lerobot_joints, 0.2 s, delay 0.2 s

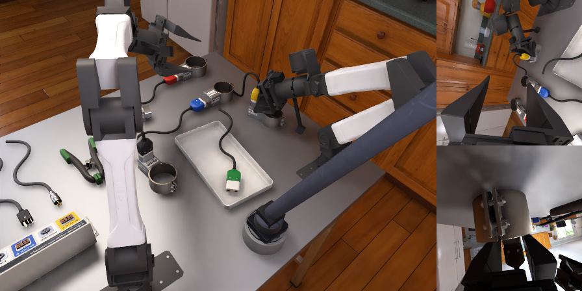R joints -5 -33 163 -2 66 -17, 325 -265 836, 75 34 -57, -41 91 1, 40. L joints 27 33 62 50 27 50, 394 -56 1049, -17 -91 -38, -15 40 -90, 75. Camera -234 371 1533, 52 -45 -73, -59 -80 7
{"right_j1.pos": -5.0, "right_j2.pos": -32.8, "right_j3.pos": 162.9, "right_j4.pos": -1.8, "right_j5.pos": 65.9, "right_j6.pos": -17.5, "right_grip.pos": 53, "left_j1.pos": 26.8, "left_j2.pos": 33.0, "left_j3.pos": 62.0, "left_j4.pos": 50.4, "left_j5.pos": 27.1, "left_j6.pos": 50.4, "left_grip.pos": 99}

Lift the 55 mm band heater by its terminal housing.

{"right_j1.pos": -5.0, "right_j2.pos": -35.3, "right_j3.pos": 162.1, "right_j4.pos": 2.0, "right_j5.pos": 65.9, "right_j6.pos": -17.6, "right_grip.pos": 39, "left_j1.pos": 26.8, "left_j2.pos": 33.0, "left_j3.pos": 62.0, "left_j4.pos": 50.4, "left_j5.pos": 27.1, "left_j6.pos": 50.4, "left_grip.pos": 99}
